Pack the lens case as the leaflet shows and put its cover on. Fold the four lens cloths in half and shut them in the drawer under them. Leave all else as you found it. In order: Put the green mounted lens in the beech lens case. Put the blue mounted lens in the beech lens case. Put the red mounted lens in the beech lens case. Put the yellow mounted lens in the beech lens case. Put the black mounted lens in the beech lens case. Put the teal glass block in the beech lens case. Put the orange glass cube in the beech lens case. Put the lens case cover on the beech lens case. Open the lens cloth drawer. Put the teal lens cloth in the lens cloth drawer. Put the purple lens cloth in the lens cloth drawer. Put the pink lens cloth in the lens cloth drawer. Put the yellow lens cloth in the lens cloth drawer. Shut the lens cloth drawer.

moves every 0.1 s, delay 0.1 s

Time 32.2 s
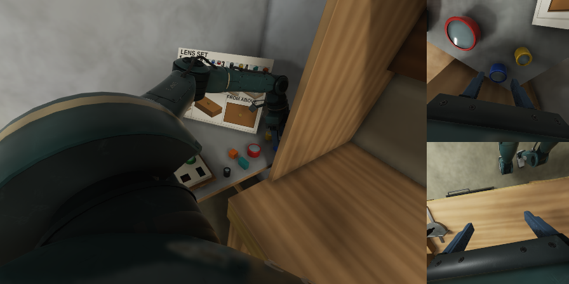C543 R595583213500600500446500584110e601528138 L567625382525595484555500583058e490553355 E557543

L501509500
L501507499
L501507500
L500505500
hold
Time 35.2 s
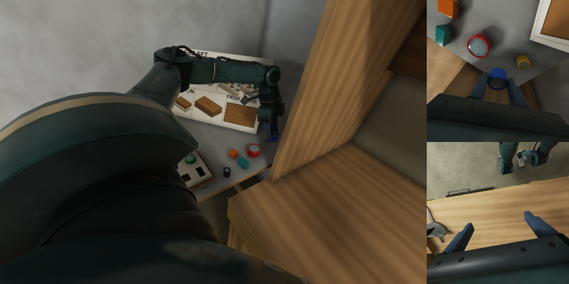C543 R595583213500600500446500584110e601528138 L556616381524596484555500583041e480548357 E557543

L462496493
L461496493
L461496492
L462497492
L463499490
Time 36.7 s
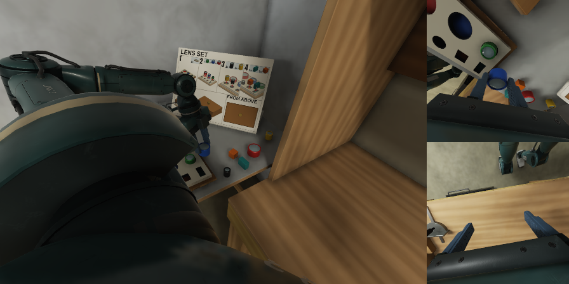C543 R595583213500600500446500584110e601527138 L493615361524596484555500583041e421543332 E557543

L463501486
L462501485
L464501486e481497468
L474506489e487501476
L484511493
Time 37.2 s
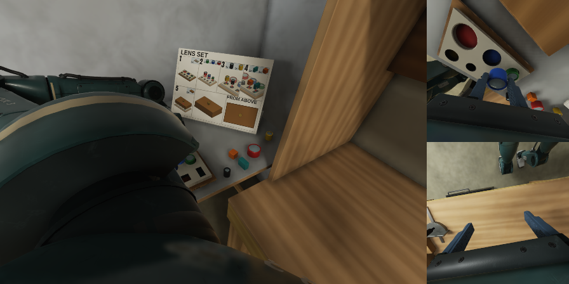C543 R595583213500600500446500584110e601527138 L473617353524596484555500583041e408541314 E557543

L487513494
L488512495
L493508497500500499500
hold
hold
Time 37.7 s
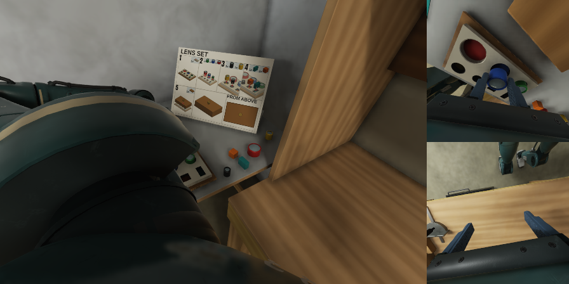C543 R595582213500600500446500584110e601527138 L467622350525595484555500583041e406540309 E557543

hold
L498501502
L496503504
L498505503
L500505502
L500504501
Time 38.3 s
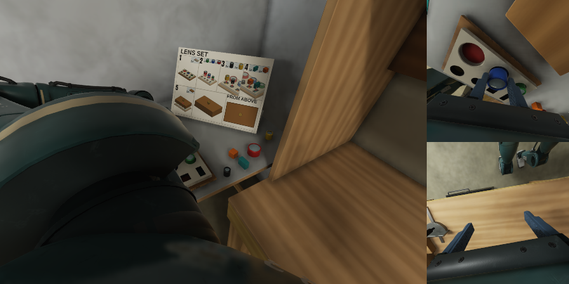C543 R595582213500600500446500584110e601527138 L466623352525595483555500583041e406541310 E557543

L499504500
L500505499
L499506500
L499505500
L499504500
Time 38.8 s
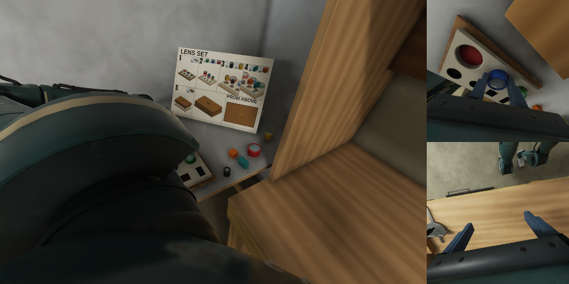C543 R595582213500600500446500584110e600527138 L466626352525595484555500583041e407541311 E557543

hold
L499501500
hold
hold
L499500500500500501513
hold
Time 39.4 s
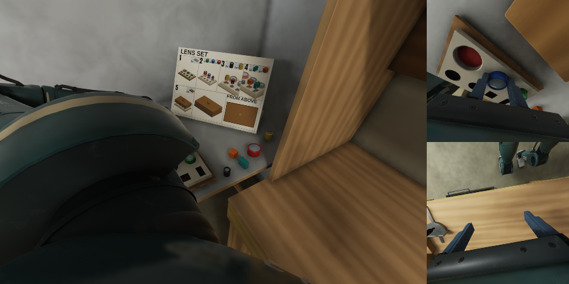C543 R595582213500600500446500584110e600527138 L466627352525595484555500583042e407541311 E557543

hold
L501500500
hold
hold
hold
L500490500
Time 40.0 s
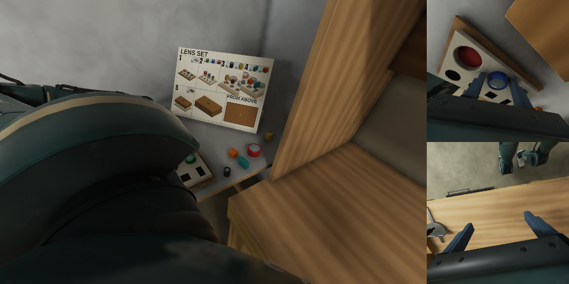C543 R595582213500600500446500584110e601527138 L466627352524596484555500583054e407541312 E557543

L501481500
L501478500
L503479501500499500500e498500495
L514487505500494502500
L526496509500489503503
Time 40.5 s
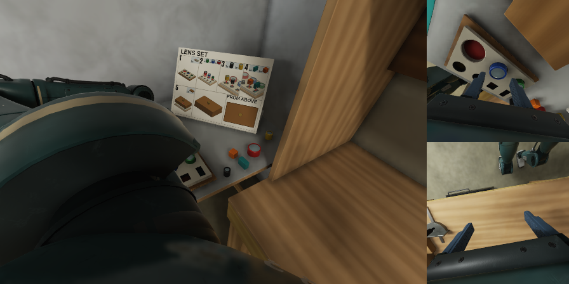C543 R595583213500600500446500584110e601527138 L467618352524596484555500584054e406540309 E557543

L532500510500486504500
L532500510501485505500
L531499510501485504500
L531499510501485504500
L531499510501485504500e521506527
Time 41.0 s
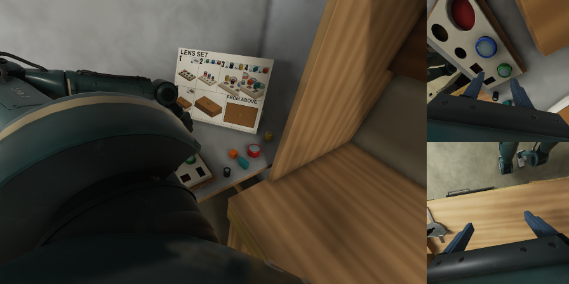C543 R595583213500600500446500584110e601527138 L483617357520597490532503595057e413540323 E557543

L531499510500486504504e522507526
L531499510500486504500e524506526
L531499510501485504505
L531499510501485504500
L531500509501485504500
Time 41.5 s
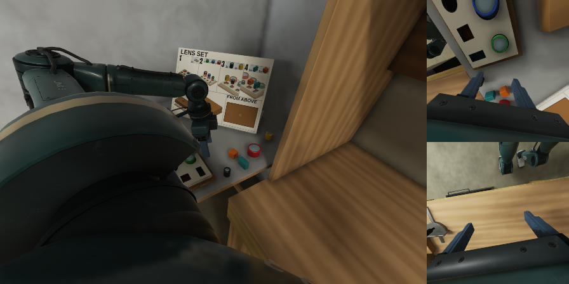C543 R595583213500600500446500584110e601527138 L501616363515599496504504600062e426543337 E557543

L531499510501486504500
L531499510500486504503
L531499510500485505500
L531499509501485505500
L531499509501485504500
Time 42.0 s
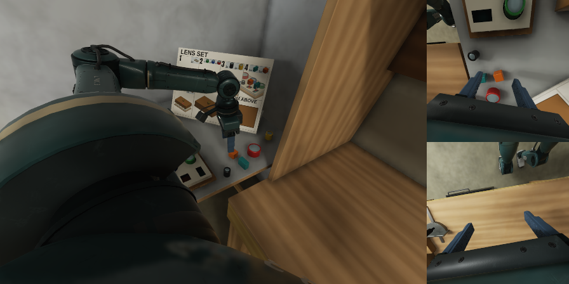C543 R595583213500600500446500584110e601527138 L518616368507600499476503597065e444545349 E557543

L530500509501486503500
L529504509501490502500e535501510
L528508508500494502500
L527510508499495501500
L524511507500495501500
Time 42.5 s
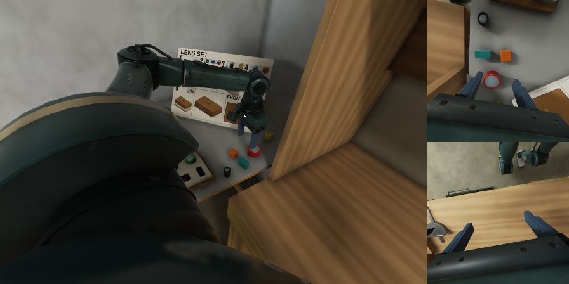C543 R595583213500600500446500584110e601527138 L535617373501600500455500589065e463547355 E557543

L514506504
L505502501
hold
hold
hold
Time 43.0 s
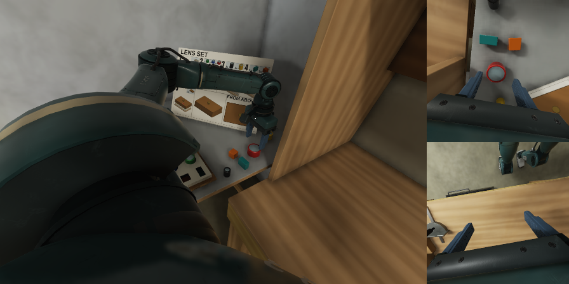C543 R595583213500600500446500584110e601527138 L542620375500600500451500587065e471548356 E557543

hold
L500506500
L501512499
L502514498499500500500
L502513499
L501512500
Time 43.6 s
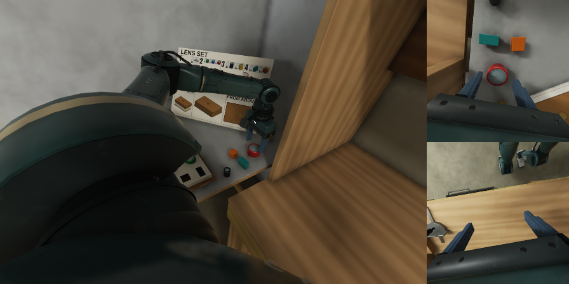C543 R595583213500600500446500584110e601527138 L542625375500600500451500587065e472550356 E557543

L500509500
L500508500
L500507500
L500504500
L500501500
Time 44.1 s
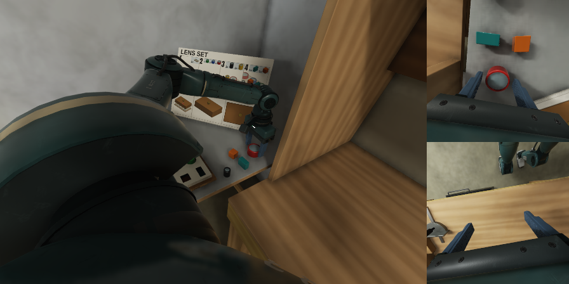C543 R595583213500600500446500584110e601527138 L543630375500600500451500587065e474552356 E557543

hold
hold
L500500500500500500491
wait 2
L500500500500500500491
hold
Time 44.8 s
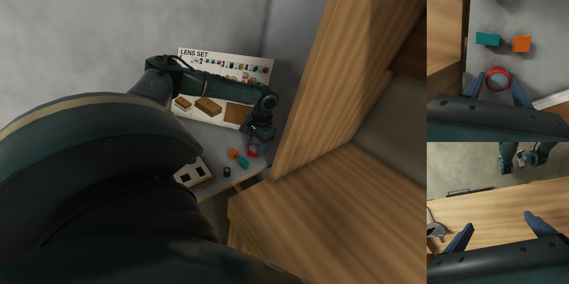C543 R595583213500600500446500584110e601527138 L543630375500600500451500587052e474552356 E557543

L500500500500500500491
hold
hold
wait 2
L499489500
L498478501
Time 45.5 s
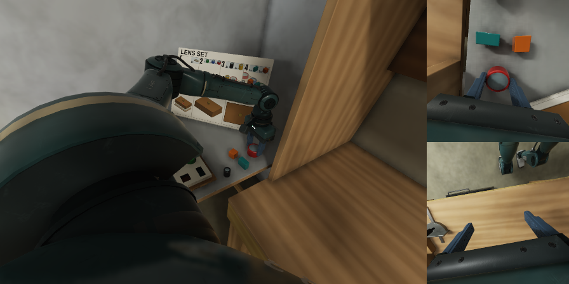C543 R595583213500600500446500584110e601527138 L542630375500600499451500587049e474552356 E557543

L498473501
L495475500
L484484496
L472493490
L466496488
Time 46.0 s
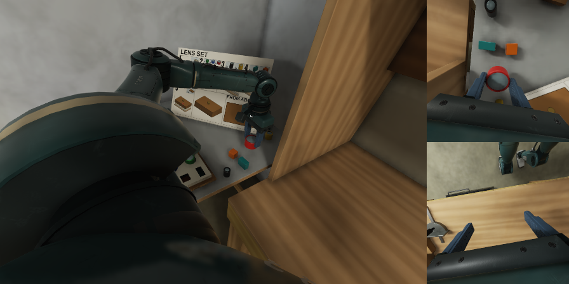C543 R595583213500600500446500584110e600527138 L537618374500600500451500587049e467548356 E557543

L466497489
L467497489500500500500
L466497488
L466497488
L466497488
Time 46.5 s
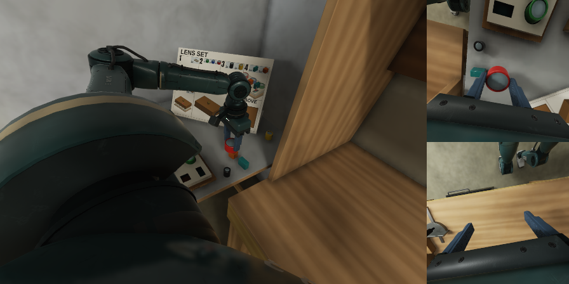C543 R595583213500600500446500584110e601527138 L518617367500600500451500587049e448546351 E557543

L466497488
L466497489
L465498488e469496479
L464500486e468497476
L463500485e469497474
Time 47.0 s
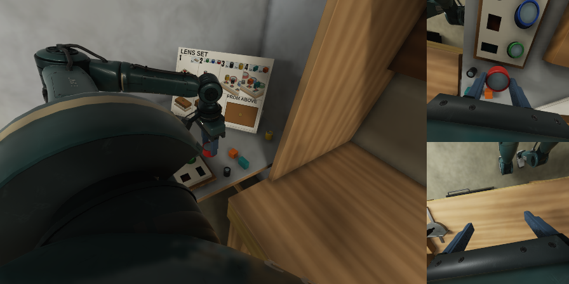C543 R595582213500600500446500584110e600526138 L499615360500600500451500587049e430542341 E557543

L464500486
L464501486
L463501486
L463500486e475495464
L463500486
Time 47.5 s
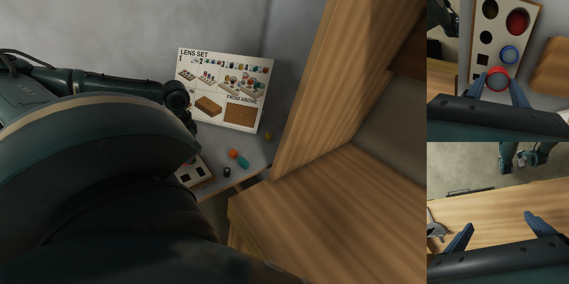C543 R595583213500600500446500584110e601527138 L478616352500600500451500587049e414540324 E557543

L464500486
L464501485
L464500486e486493460
L465501487
L477506491
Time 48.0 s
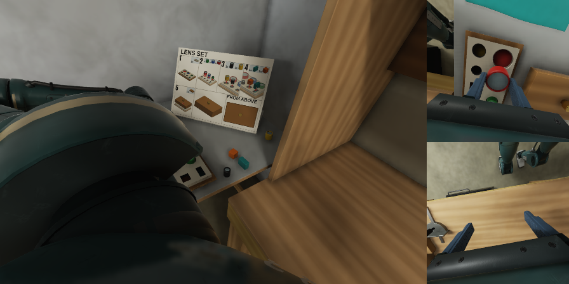C543 R595582213500600500446500584110e601527138 L458616344500600501451499587049e404535302 E557543

L489511495
L494513497
L494512498
L496507499
hold
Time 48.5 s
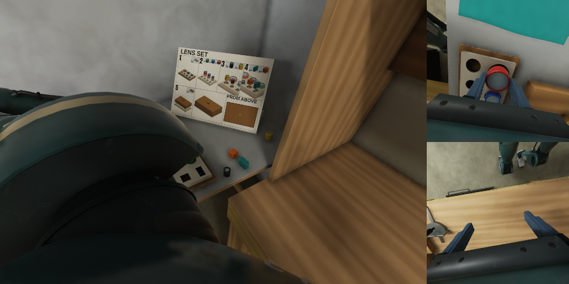C543 R595582213500600500446500584110e601527138 L451622342500600500451500587049e402534296 E557543

hold
L499502501
L498505501499499499500
L499505501
L500504500500500500500
L500504500
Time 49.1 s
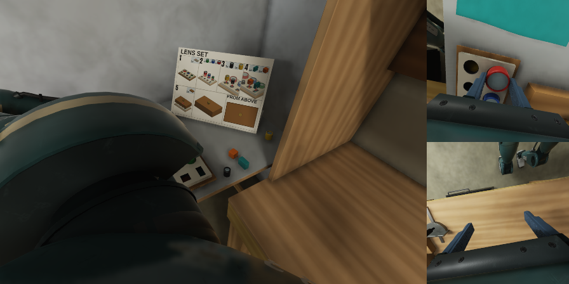C543 R595582213500600500446500584110e601527138 L451624342501600499450501587049e402534297 E557543

L499505500e500505501
L499506500
L499504500
L499504500
L499504500
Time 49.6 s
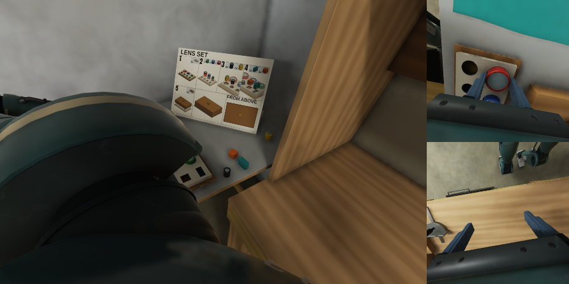C543 R595583213500600500446500584110e601527138 L451627342501600500451500587049e402536297 E557543

L499505500
L499505500
hold
hold
L499506500
L499507500
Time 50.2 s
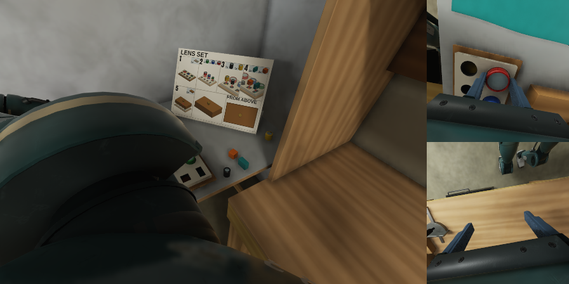C543 R595583213500600500446500584110e600527138 L451628343500600500451500587049e402536299 E557543

L499508500
L499509500
L499510500
L499511500
L499513500
hold
L499514500
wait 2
L500511500
L500508500
L500505500
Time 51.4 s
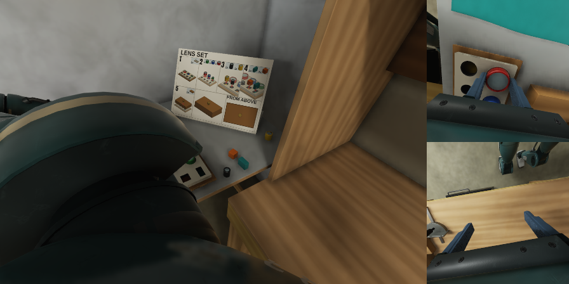C543 R595583213500600500446500584110e600527138 L451628343500600500451500587049e402536299 E557543

L500502500
L500499500
L500497500e498501496
L500497500
hold
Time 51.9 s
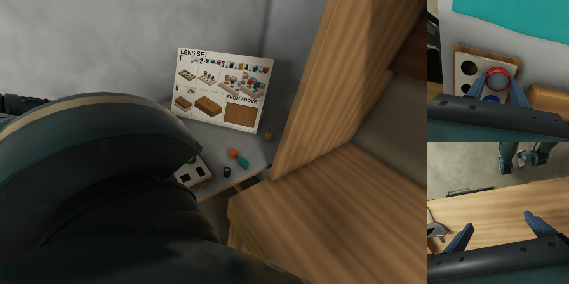C543 R595583213500600500446500584110e601527138 L451627342500600500451500587049e402536298 E557543

L500499500
hold
L500500500
L500502500
L500504500
hold
L500501500
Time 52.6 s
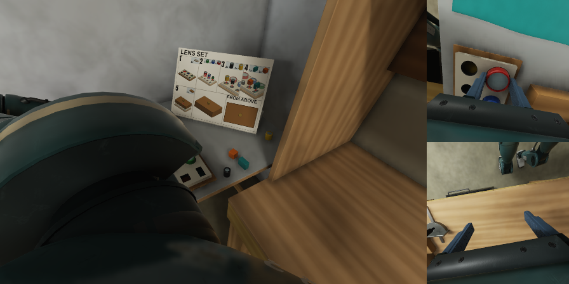C543 R595583213500600500446500584110e601527138 L451628342500600500451500587049e402537298 E557543

hold
hold
L500501500500500500513
hold
hold
hold
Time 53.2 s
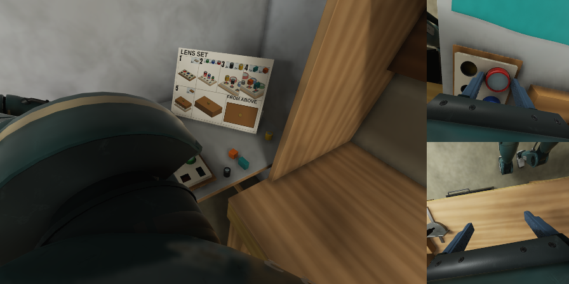C543 R595583213500600500446500584110e601527138 L451628342500600500451500587062e402537298 E557543

hold
hold
L501491501
L502483501
L502480500
L504482502500500500497
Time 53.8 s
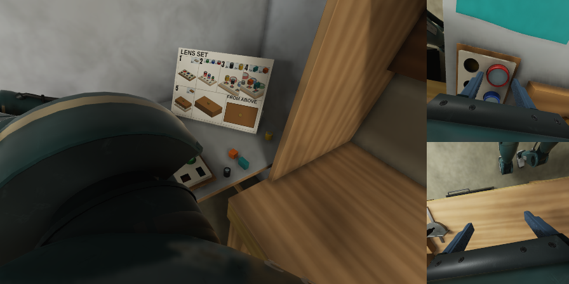C543 R595583213500600500446500584110e601527138 L452623342500600500451500587062e402535297 E557543

L517489509501498499497e503504512
L532496516501496498500e507512529
L539499519501496498500e510512537
L539499519502496498500e514510538
L538499519502496498500e518510538
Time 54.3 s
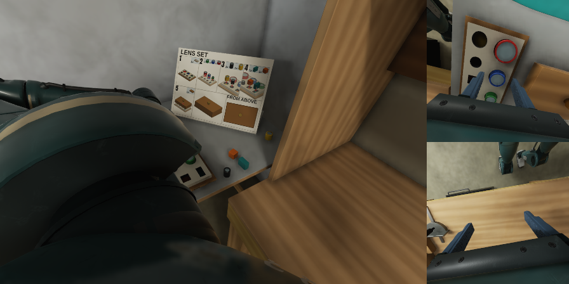C543 R595583213500600500446500584110e601527138 L466619349503600502446500584059e405538307 E557543

L538499518502496498496e519509536
L539499519502495498500e521509535
L538499519502495498500e522508533
L538498519502496498500
L538499518502496498496
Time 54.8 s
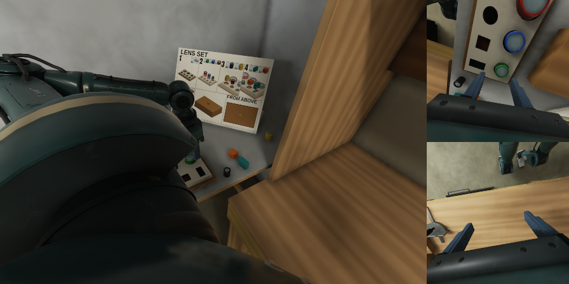C543 R595583213500600500446500584110e601527138 L488618360506600506439499579055e416543327 E557543

L538499518502496497500
L538499519501496497500
L538499519501496498500
L539499519502496498497
L539499519502496498500
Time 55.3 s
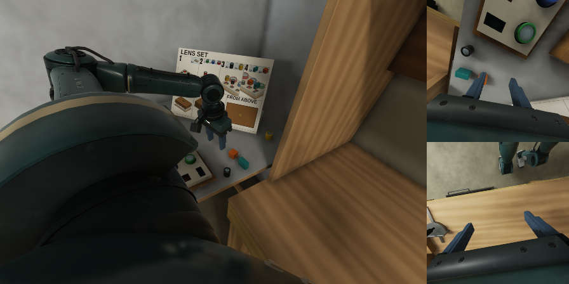C543 R595583213500600500446500584110e601527138 L509617371509599508433500574048e432544342 E557543

L538499519502495498500
L538498519502495498500
L537499518502496498500
L533501516502498498500
L530503515501498499500e529499509
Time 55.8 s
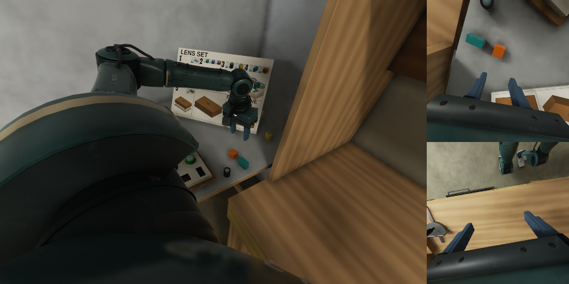C543 R595583213500600500446500584110e601527138 L530616381512598512427500568048e451546352 E557543

L528504515
L528503515501499499500
L527504514501499499500
L527504515501499500500
L528503515501499500500
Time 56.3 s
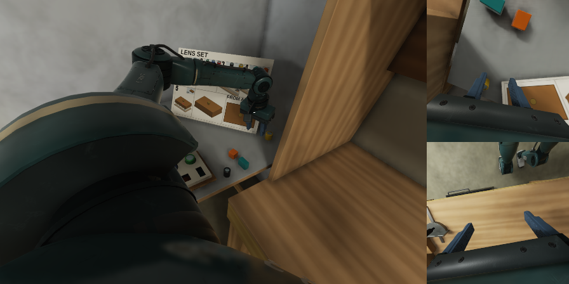C543 R595583213500600500446500584110e601527138 L546619389513598514425500567048e469547356 E557543

L528503514501499499500
L528504514501499499500
L526504514e532503497
L516502508501499500500e521501498
Le506499499
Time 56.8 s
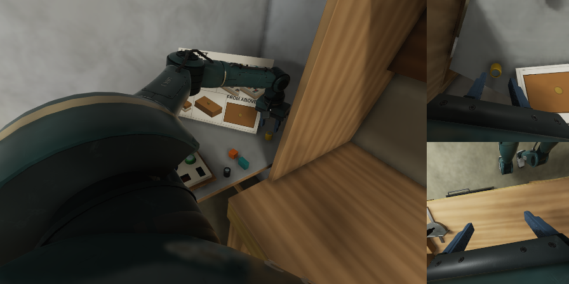C543 R595583213500600500446500584110e600527138 L560620397513598515424500565048e487549356 E557543

hold
hold
hold
hold
L501506500
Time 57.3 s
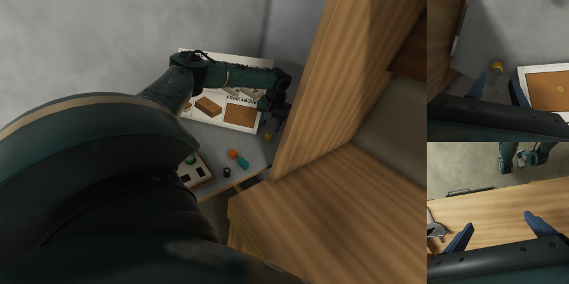C543 R595583213500600500446500584110e601527138 L561621397513598515424500565048e488550356 E557543

L502512500
L502514500
L501513500
L501511499
L500509499
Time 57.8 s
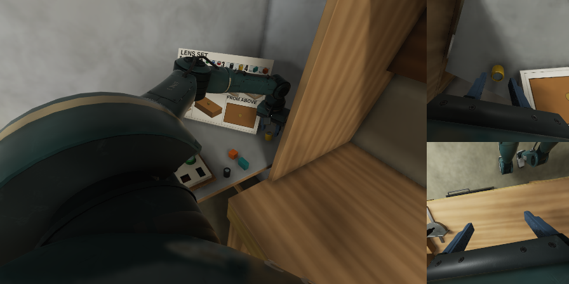C543 R595583213500600500446500584110e601527138 L561627397513598515424500565048e490552355 E557543

L500508500
L500507500
L500504500
hold
L500500500
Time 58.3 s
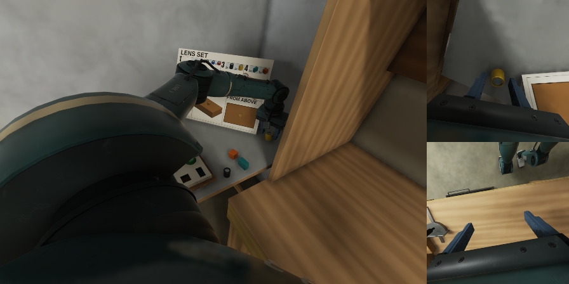C543 R595583213500600500446500584110e601527138 L562630397513598515424500565048e491554355 E557543

L500500500499500500500
hold
hold
L500500500500500500495
hold
hold
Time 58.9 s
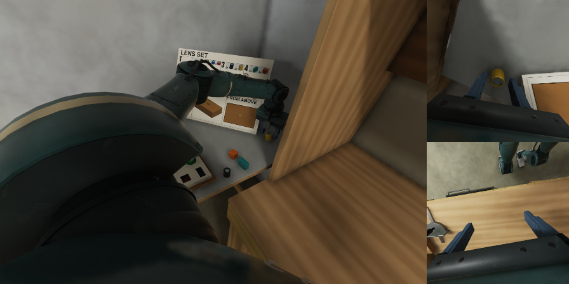C543 R595583213500600500446500584110e601527138 L562630397513598515424500565047e491554355 E557543

L500500500500500500495
hold
L500500500500500500495
hold
L500500500500500500495
